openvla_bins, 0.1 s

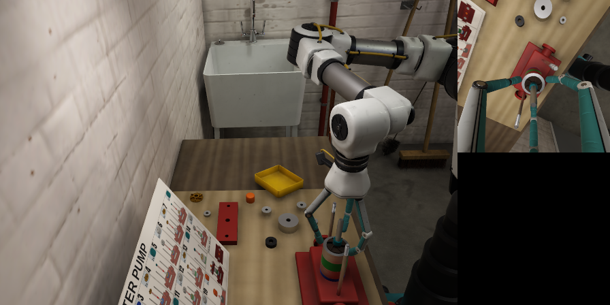R 240 190 796, 5 83 55, 100 -3 -5, 61, tips 0 -37 200, 32 19 199, -32 18 199. Camera 788, -5 -83 -56

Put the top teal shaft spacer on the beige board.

128 128 128 128 128 128 76 128 129 128 128 128 128 128 128 128
